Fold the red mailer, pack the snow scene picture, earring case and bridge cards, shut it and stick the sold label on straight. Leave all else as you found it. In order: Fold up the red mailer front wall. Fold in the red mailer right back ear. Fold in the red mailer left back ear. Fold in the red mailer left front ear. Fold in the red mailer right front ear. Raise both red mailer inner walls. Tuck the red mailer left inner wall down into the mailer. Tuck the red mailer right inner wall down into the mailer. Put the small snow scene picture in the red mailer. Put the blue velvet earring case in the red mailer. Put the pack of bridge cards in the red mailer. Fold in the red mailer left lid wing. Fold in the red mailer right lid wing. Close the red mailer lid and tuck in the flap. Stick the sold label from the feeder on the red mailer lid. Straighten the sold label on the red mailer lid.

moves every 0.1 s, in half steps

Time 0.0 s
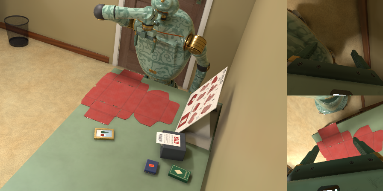C537 R537722652500600500586500450110e468682670 L648895706509599511562503422110e652769705

hold
B500499501
B500496504
B500492508
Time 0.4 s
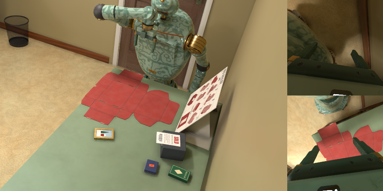C537 R536722652500600500587500450110e467682670 L647895707509599512563503422110e651769706

B500488512
B500484516
B500479520
B500475524
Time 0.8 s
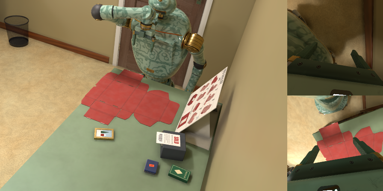C537 R534722654500600500589500455110e464682668 L642895714508599512567503426110e646769712

B500471528
B501468532
B501464535
R500500500 B501460539
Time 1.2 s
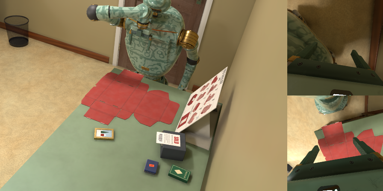C537 R528722656500600500593500463110e458682664 L630895727507599513574503432110e635769724

B501457542
B501453546
B501450549
B502447552
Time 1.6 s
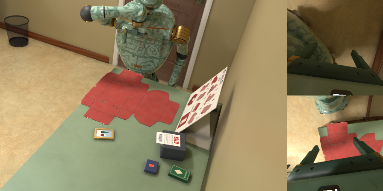C537 R521722658500600500597500475110e450682657 L614895740506599514581503442110e618769740

B502445554
B502442557
B502440559
B503438561
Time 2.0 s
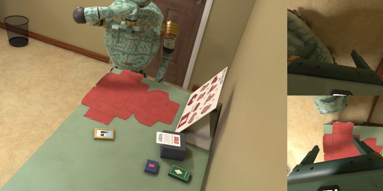C537 R512722660500600500600500491110e442682647 L589895756503599514590503456110e593769757

B503436562
B503433564
B503432566
B503431568
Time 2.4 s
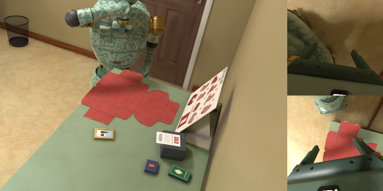C537 R498722660500600500599500512110e434682634 L554895770500599515597503476110e562769770

B503430569
B504430569
B504430569
B503429570
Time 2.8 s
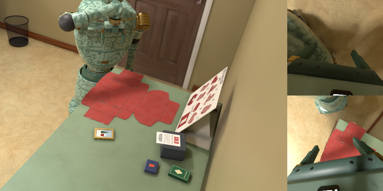C537 R487723657500600500595500532110e428682618 L518895776497599514600503496110e526769778

B503429569
B504428570
B504429569
B503430568
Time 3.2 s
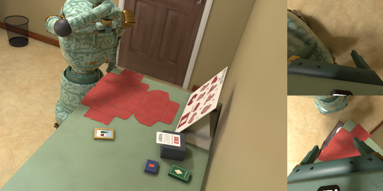C537 R475723651500600500586500551110e426682602 L482895775494599514599503516110e489769778

B503431567
B503432567
B503434565
B503436563
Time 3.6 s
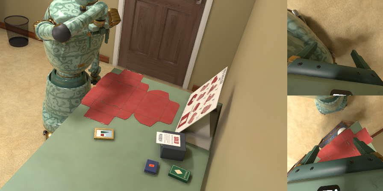C537 R467722645500600500576500565110e427682586 L452895768492599512594503533110e455769771

B503438561
B502440558
B502442556
B502444555
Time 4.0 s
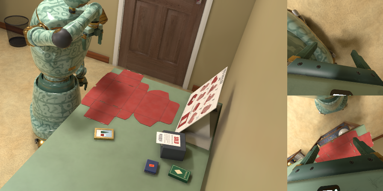C537 R458722637500600500562500578110e431682573 L421895755490599511586503551110e425769760

B502447552
B502451548
B501454545
B501457542
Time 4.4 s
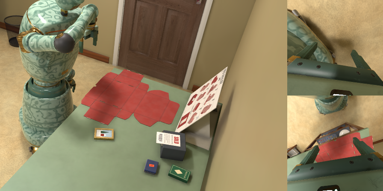C537 R454723630500600500552500586110e435682562 L402895743489599509579503561110e403769746

B501460539
B501464535
B500468532
B500471528
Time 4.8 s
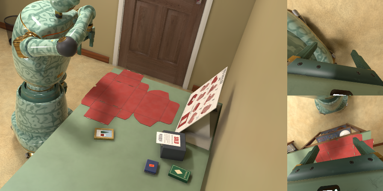C537 R451723624500600500541500591110e440682555 L386895730488599508571503570110e388769735

B500475524
B500479520
B500483516
B500488512
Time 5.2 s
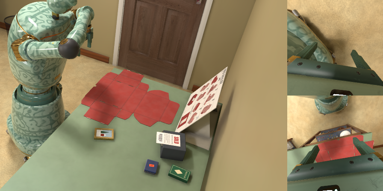C537 R450722621500600500536500593110e443682550 L379895722487599507567503574110e380769727

B500492508
B500496504
hold
hold
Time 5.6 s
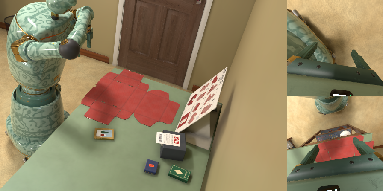C537 R449722620500600500535500594110e443682550 L378895721487599507567503575110e378769725

hold
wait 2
R498500502
R495500505503500504500
R491500508507502507500e499504496
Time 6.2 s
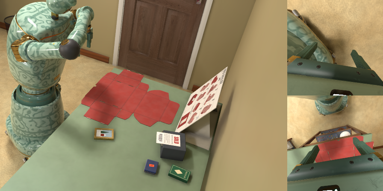C537 R449723621498600501535499594110e444682550 L378895721487599507567503574110e378769725

R488502511510502510500e496502493
R483502516513504514500e498506492
R480500520516506517500e498508490
R476496525521508522500e498510490
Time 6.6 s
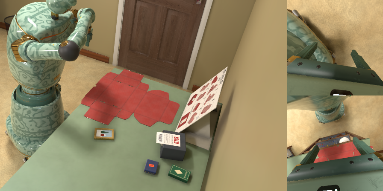C537 R445723625487599511539494592110e443683548 L378895721487599507567503574110e378769725

R472492532523510526500e498510488
R468488537526512530500e497512486
R467480541529516533500e497516482
R468472545534520538500e497520482
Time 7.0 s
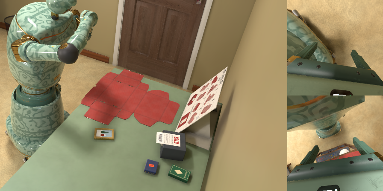C537 R439720633469589532550487585110e443686546 L378895721487599507567503574110e378769725

R471462550537524544500e494518479
R478448553538530550500e494518481
R484434554537536554500e492516479
R494426554537540556500e490512480
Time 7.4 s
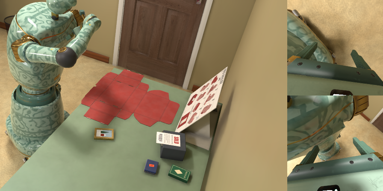C537 R435708644452562562573489568110e441689542 L378895721487599507567503574110e378769725

R506420554536544558500e486504478
R520416551533550563500e483500477
R539414543529556566500e481498477
R562416535528560572500e481500475
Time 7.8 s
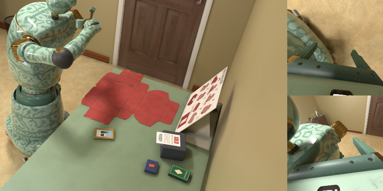C537 R440691654461525589592516536110e438688538 L378895721487599507567503574110e378769725

R584424522527564576500e481502477
R604438508524568581500e480498480
R620456491521570586500e477496478
R631480474519570588500e479500478
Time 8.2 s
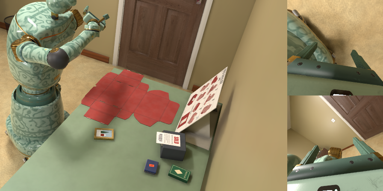C537 R463679655502498600575566500110e434687534 L378895721487599507567503574110e378769725

R636508455517572588500e479502478
R630536438513572589500e477500478
R616560424509572588500
R601584411507572588500e478498480
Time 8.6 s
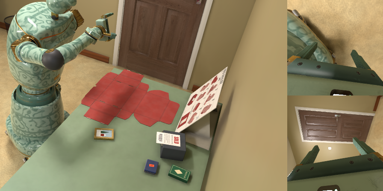C537 R489688641551507586515597483110e430686530 L378895721487599507567503574110e378769725

R578602399505572587500e480502483
R550614392500568584500e481500485
R524620391495564580500e481496487
R497622393493562579500e479492486
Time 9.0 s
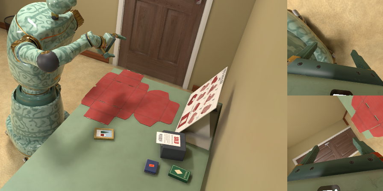C537 R499712619570545556451587492110e425687526 L378895721487599507567503574110e378769725

R473614395492558573500e480490490
R452606401489552569500e482492491
R439596408486546566500e484498489
R429580418485542560500e486496492
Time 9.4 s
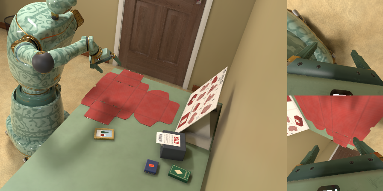C537 R491732601557576531419557509110e421687523 L378895721487599507567503574110e378769725

R423566428484536554500e486494492
R420554434483532550500e489496494
R424542444485526546500e491498494
R430530453486520542500e495496497
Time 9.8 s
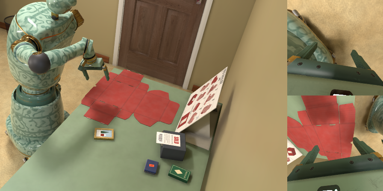C537 R475743587531594512407528526110e417687521 L378895721487599507567503574110e378769725

R435522460487518535500e495496495
R444514466487514529500e495498495
R454510472490510524500e498500498
R464506481492508520500e494496499
